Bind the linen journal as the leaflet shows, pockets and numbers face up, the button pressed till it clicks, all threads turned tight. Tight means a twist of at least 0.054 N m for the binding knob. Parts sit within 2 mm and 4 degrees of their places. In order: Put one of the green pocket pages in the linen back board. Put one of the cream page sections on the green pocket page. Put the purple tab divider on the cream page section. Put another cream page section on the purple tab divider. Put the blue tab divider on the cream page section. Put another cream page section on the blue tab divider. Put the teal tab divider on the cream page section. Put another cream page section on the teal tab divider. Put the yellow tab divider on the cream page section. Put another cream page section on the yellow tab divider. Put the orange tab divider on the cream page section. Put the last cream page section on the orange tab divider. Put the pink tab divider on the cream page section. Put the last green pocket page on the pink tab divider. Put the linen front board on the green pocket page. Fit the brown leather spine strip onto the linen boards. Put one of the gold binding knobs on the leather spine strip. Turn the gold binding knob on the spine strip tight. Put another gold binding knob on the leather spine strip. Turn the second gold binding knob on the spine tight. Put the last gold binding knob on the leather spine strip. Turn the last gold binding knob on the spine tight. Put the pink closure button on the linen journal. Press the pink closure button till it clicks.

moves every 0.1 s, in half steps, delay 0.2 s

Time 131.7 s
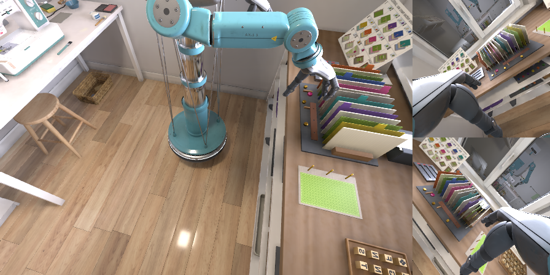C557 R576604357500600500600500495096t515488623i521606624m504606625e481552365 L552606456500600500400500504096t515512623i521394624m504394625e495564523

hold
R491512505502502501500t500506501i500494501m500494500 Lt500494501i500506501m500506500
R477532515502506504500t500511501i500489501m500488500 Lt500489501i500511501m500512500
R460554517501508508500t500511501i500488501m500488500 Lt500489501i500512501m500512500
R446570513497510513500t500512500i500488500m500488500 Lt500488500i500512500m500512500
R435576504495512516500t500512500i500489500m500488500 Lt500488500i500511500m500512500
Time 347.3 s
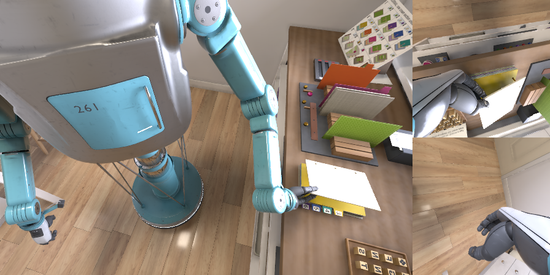C557 R343712280464584541506546411040t515519625i521574625m504575626e351613336 L588658299595499531495401514000t515460624i520447625m504447625e540608350

hold
L500508500
L500516500501498498500
L500518500
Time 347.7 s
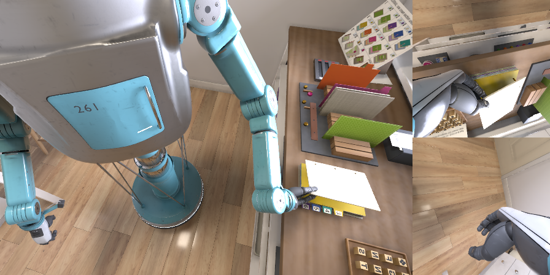C557 R343712280464584541506546411040t515519625i521574625m504575626e351613336 L588658299595499531495401514000t515460624i520447625m504447625e539608349

L500514500
L499506502497500500500
L499500502494500501500
L502498501494500501500
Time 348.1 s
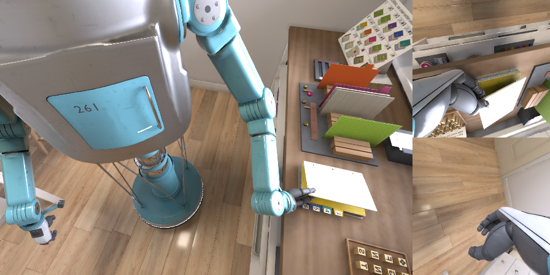C557 R343712280464584541506546411040t515519625i521574625m504575626e351613336 L588661299595499532494401514000t515460624i520447625m504447625e538608348

L500498500494500501500
L500498500
L500498500494500501500
L500498503494500501500
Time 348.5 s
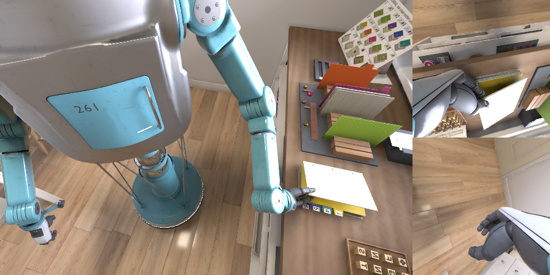C557 R343712280464584541506546411040t515519625i521574625m504575626e351613336 L588661299595501532495402518000t515460624i520447625m504447625e538608350

L500500503493500502500
L502502504491502508500
L503502503490504512500
L502502504493504515500
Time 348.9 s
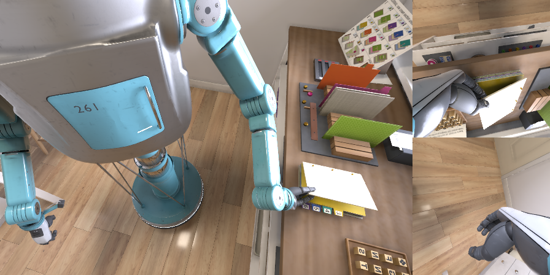C557 R343712280464584541506546411040t515519625i521574625m504575626e351613336 L588661300595504532497403522000t515460624i520447625m504447625e539608351

L502502501494504513500
L502500501496502507500
hold
hold
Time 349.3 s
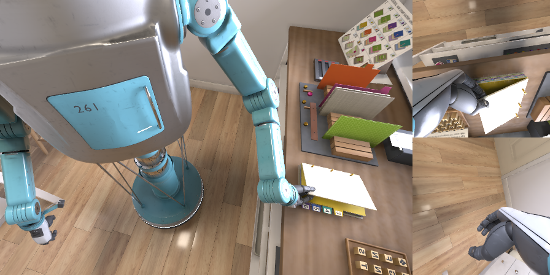C557 R343712280464584541506546411040t515519625i521574625m504575626e351613336 L589662300595515528507404527000t515460624i520447625m504447625e542607356

Lt501478490i499514493m501507496
Lt500492497i500505498m500503499
L500500500499500502500t500501500i501500500m500499500
Lt501501500i501499500
Lt500501500i500498500m500498500
Lt500502500i500498500m500498500
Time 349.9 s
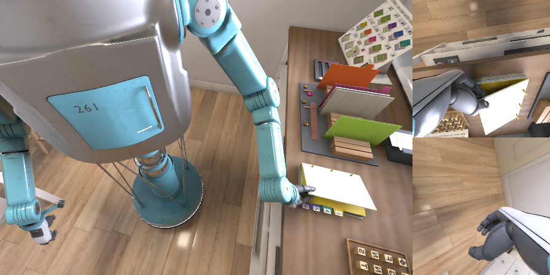C557 R343712280464584541506546411040t515519625i521574625m504575626e351613336 L589662300594517528508404528001t515462624i521446625m504446625e542607357

Lt500504500i500496500m500495500
Lt500504500i500495500m500495500
hold
Li501498500
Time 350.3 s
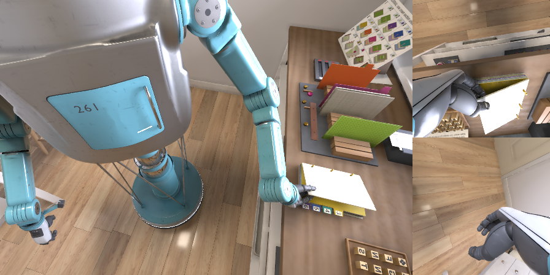C557 R343712280464584541506546411040t515519625i521574625m504575626e351613336 L589662300594517528508404528009t515465624i520441625m504441625e542607357

hold
hold
hold
L478500492
L457498486
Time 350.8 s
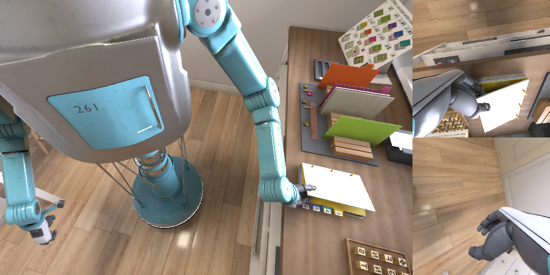C557 R343712280464584541506546411040t515519625i521574625m504575626e351613336 L589662300594517528508404528012t515466624i521439625m504439625e542607357

L444496483
L443488482
L445464479492502504500
L454436478484506510500
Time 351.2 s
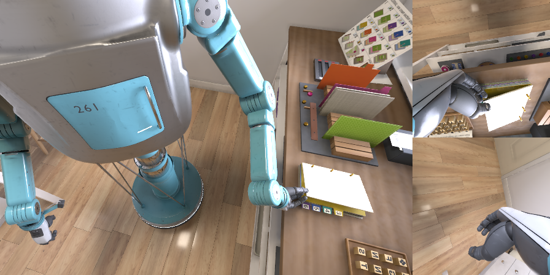C557 R343712280464584541506546411040t515519625i521574625m504575626e351613336 L578661297594517528509404528012t515466624i521439625m504439625e538609355

L465414477476510514500
L475402474470510517500
L480398471469510519500
L481396469470512517500
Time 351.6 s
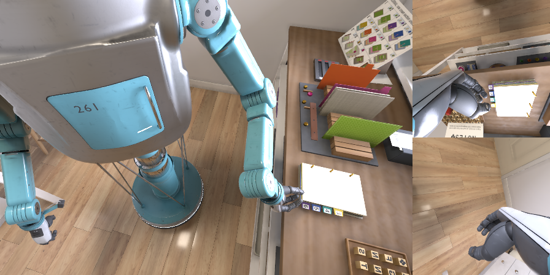C557 R343712280464584541506546411040t515519625i521574625m504575626e351613336 L569644291594530518520412543012t515466624i521439625m504439625e542607359

L483396470469512516500
L484396472468510517500
L484398472469510519500
L484402472470512517500
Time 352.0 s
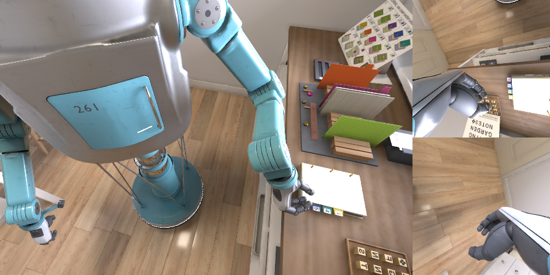C557 R343712280464584541506546411040t515519625i521574625m504575626e351613336 L565622284589545501536428560012t515466624i521439625m504439625e546603360

L486420476476510514500e505496481
L491442482482506509500
L495468491491502505500
hold
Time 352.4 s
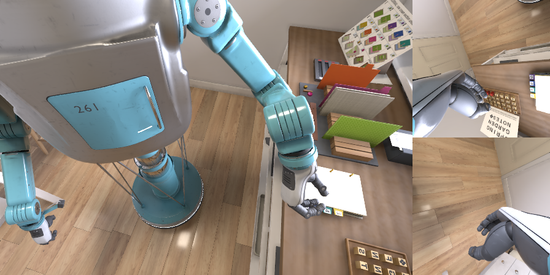C557 R343712280464584541506546411040t515519625i521574625m504575626e351613336 L562606279584553487547443568012t515466624i521439625m504439625e548601357

hold
hold
B498502502
B494507507
B488514513
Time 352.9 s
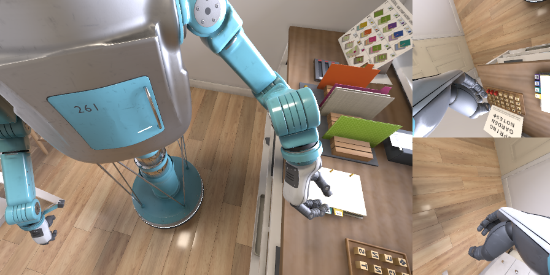C557 R343712280464584541506546411040t515519625i521574625m504575626e351613337 L562603278583554485548446569012t515466624i521439625m504439625e549601356

B481521520
B474527527
B469533534
B465538538
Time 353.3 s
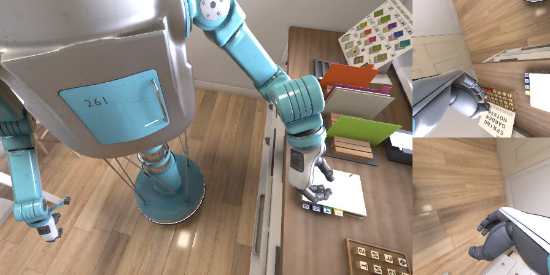C557 R351712284462584539511546412040t515519625i521574625m504575626e358613342 L570604293584554489544446571012t515466624i521439625m504439625e553601374

B461541542
B457544545
B455546548
B454547549
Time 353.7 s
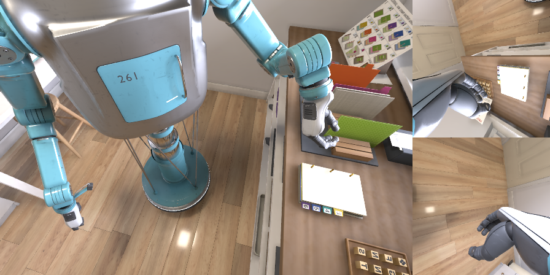C557 R368712294458584535520546414040t515519625i521574625m504575626e367613351 L584604326584554498536446576012t515466624i521439625m504439625e559601401

B454547549
B455546547
B457544545
B461541542
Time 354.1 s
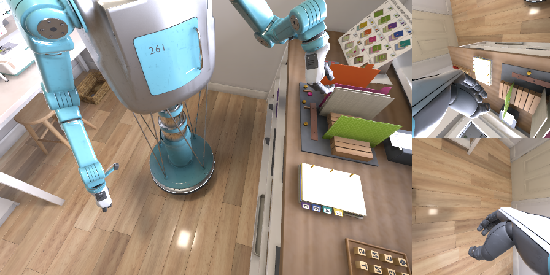C557 R390712311453584528533546418040t515519625i521574625m504575626e380613368 L599604376584554511524446580012t515466624i521439625m504439625e562601446

B465538539
B469533534
B474527528
B480521521
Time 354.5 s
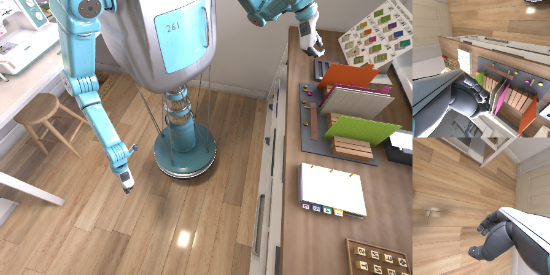C557 R408712331449584521545546423040t515519625i521574625m504575626e391613387 L605604426581554523512446583012t515466624i521439625m504439625e558601493

B487515514
B494508508
hold
hold
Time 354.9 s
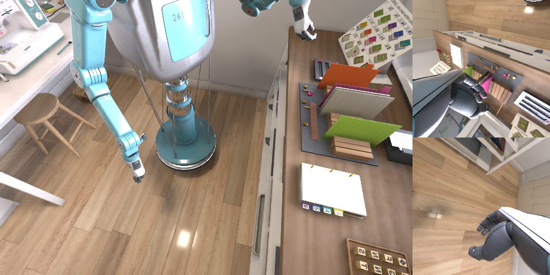C557 R414712340448584518549546426040t515519625i521574625m504575626e394613393 L606603445580554527508446584012t515466624i521439625m504439625e556601506

hold
hold
hold
L524516499490504500500
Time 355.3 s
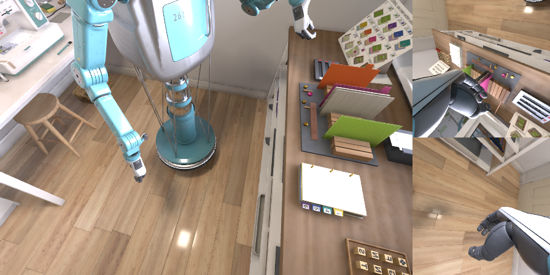C557 R415712340448584518549546426040t515519625i521574625m504575626e394613393 L606603446580554528507446584012t515466624i521439625m504439625e556601507

L551532498480506499500
L572548500472510500500
L587556498466512501500
L592562498462512500500e476512514
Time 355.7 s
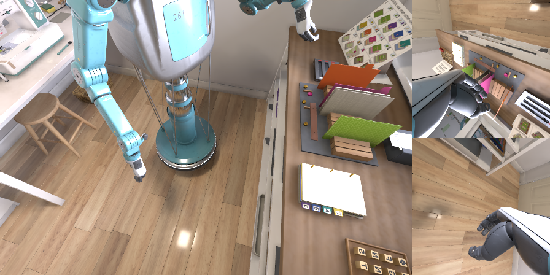C557 R415712340448584518549546426040t515519625i521574625m504575626e394613393 L613608445580556520510454588012t515466624i521439625m504439625e552602512

L592564498462512500500e486510501
L591566497462512500500e501502493
L587564498463512498500e513498485
L571556501468508498500
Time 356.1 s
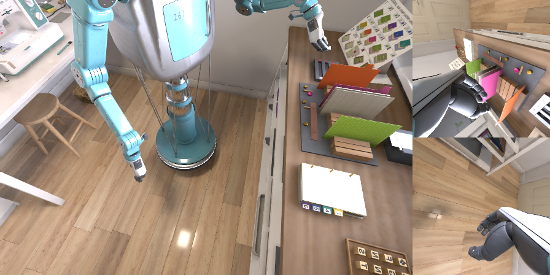C557 R415712340448584518549546426040t515519625i521574625m504575626e394613393 L630620444580559500517476596012t515466624i521439625m504439625e549604513

L551544501477506497500
L527524499487504497500
hold
hold
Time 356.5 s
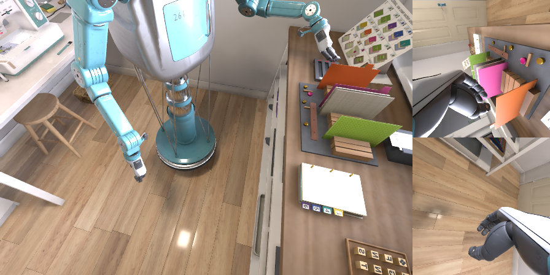C557 R415712340448584518549546426040t515519625i521574625m504575626e394613393 L646633443580556481524499597012t515466624i521439625m504439625e553604508

hold
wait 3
L501500498
hold
hold
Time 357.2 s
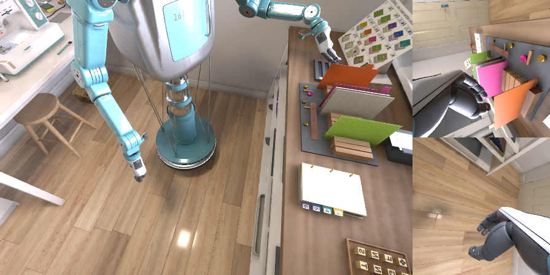C557 R415712340448584518549546426040t515519625i521574625m504575626e394613393 L646633443581556480524500597012t515466624i521439625m504439625e553604508

hold
L506518499499500502500
L512536502496500502500
L509538502
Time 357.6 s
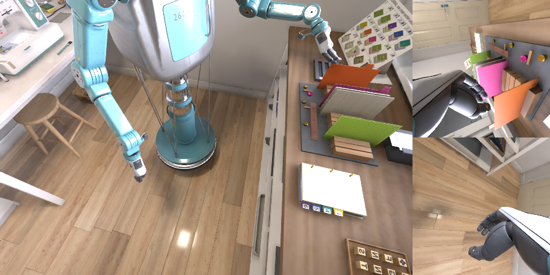C557 R415712340448584517549546426040t515519625i521574625m504575626e394613393 L647633443581556480524500597012t515466624i521439625m504439625e553604508

L503532500
L500526500
L500524500
L500516500
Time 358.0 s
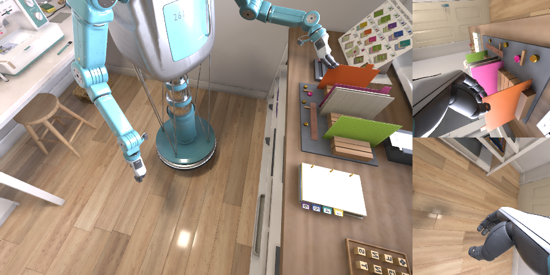C557 R415712340448584518549546426040t515519625i521574625m504575626e394613393 L648641443580556479524502597012t515466624i521439625m504439625e553605504

hold
hold
Lt500498500i500502500m500503500
Lt500496500i500504500m500505500
Lm500505500
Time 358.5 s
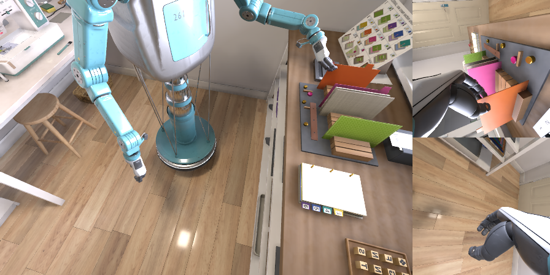C557 R415712340448584518549546426040t515519625i521574625m504575626e394613393 L648643443580556479524502597012t515466624i521439625m504439625e553605503

Lt500496500i500504500m500505500
Lt500497500i500504500m500505500
Lt500497500i500504500m500505499
Lt500497500i500505500m500500499
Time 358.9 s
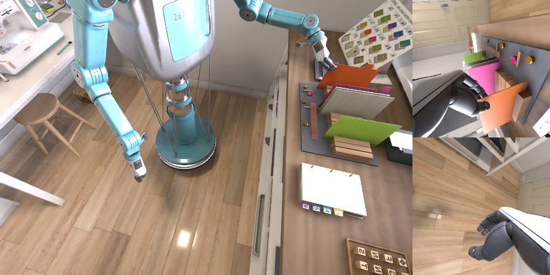C557 R415712340448584518549546426040t515519625i521574625m504575626e394613393 L648644443580556479524502597003t515462624i521444625m504445626e553605503

hold
Lt501492497i499505498m501505498
Lt502483493i498511495m501509497
Lt503477489i498516492m501511496
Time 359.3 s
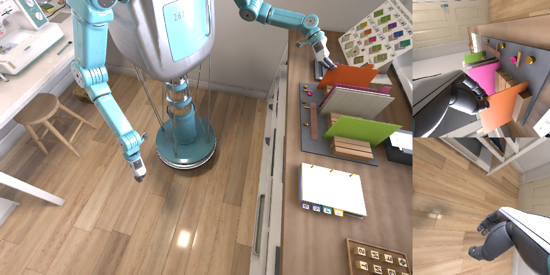C557 R415712340448584518549546426040t515519625i521574625m504575626e394613393 L648643443580556479524502597000t515460624i522446626m504446625e553605503

L502498501
L502480501t503477489m500510495
L502456501
L499428502
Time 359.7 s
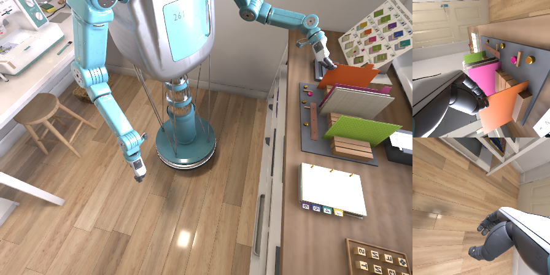C557 R415712340448584518549546426040t515519625i521574625m504575626e394613393 L648643443580556479524502597000t515458623i519448625m505447626e553605503

L494408501
L498398499
L501396498
L501394498t503478490i501517492
